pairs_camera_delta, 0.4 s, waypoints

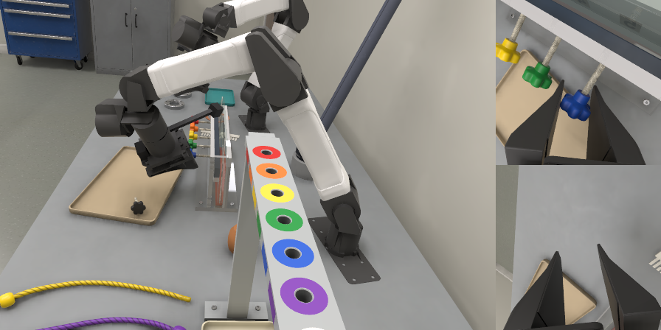R -225 -218 1148, -52 78 33, 68 15 72, 42. L -126 -12 893, 12 49 87, 36 79 -49, 32. Camera 510, 11 -87 -48

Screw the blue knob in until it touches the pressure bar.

R: position x=+0 y=+0 z=+0 rotation rx=+0.1 ry=-0.1 rz=+0.0 grip=-1 | L: position x=+2 y=-7 z=-8 rotation rx=+0.6 ry=+0.2 rz=-0.8 grip=-1
